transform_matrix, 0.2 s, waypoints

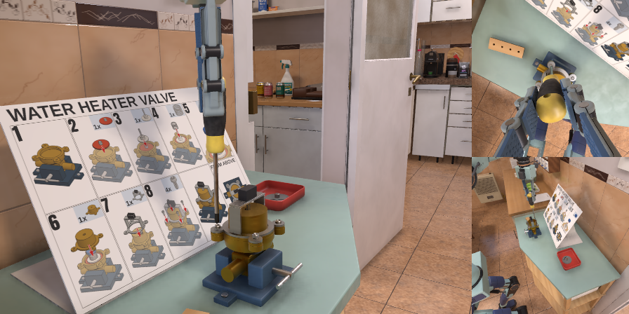R 507 258 1111, 0 0 -100, 62 -78 0, 31. Base. Camera 240 718 1157, 44 -87 -23, -90 -44 -3
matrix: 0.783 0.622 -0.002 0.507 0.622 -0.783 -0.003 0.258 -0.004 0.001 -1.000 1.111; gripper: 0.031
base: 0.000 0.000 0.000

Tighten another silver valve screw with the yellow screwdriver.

matrix: 0.375 0.927 -0.008 0.505 0.927 -0.375 0.000 0.258 -0.003 -0.008 -1.000 1.111; gripper: 0.022
